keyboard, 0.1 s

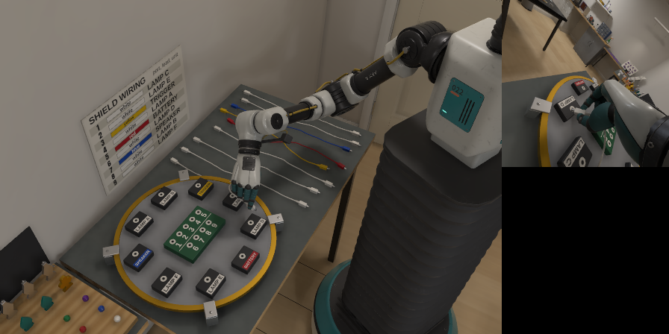R -3 1030 843, -8 96 -25, -4 -25 -97, 1, tips 17 34 124, 16 56 125, 7 45 63, -10 43 56, -22 42 51. Base. Camera 1142, 0 72 69, 100 0 0

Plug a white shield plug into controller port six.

> a12 r1 s9 q2 j4 x1 index 0 1 1
